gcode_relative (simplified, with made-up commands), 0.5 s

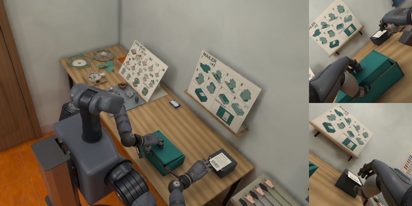R 544 -233 101, 79 -2 -61, 61 -1 79, 31, tips 15 24 125, 21 70 126, 4 70 125, -12 70 121, -28 72 109. L 413 4 96, 32 -7 -94, -93 18 -33, 50, tips 16 -14 124, 21 -79 125, 4 -80 125, -12 -75 122, -27 -77 109. Base. Camera -234 -599 1211, 53 54 -66, 77 -64 9

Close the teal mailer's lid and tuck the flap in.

T1 G91 G1 X21.8 Y-6.8 Z-14.8 A0.3 B-2.0 C-3.5 S31.5
T2 G91 G1 X-3.1 Y0.1 Z-23.9 A0.5 B1.6 C0.0 S34.3
T2 M100 (thumb) -0.6 2.4 0.1
T2 M100 (middle) 0.6 1.5 0.4
T2 M100 (ring) 0.0 2.8 0.0
T2 M100 (little) 0.1 2.8 0.0
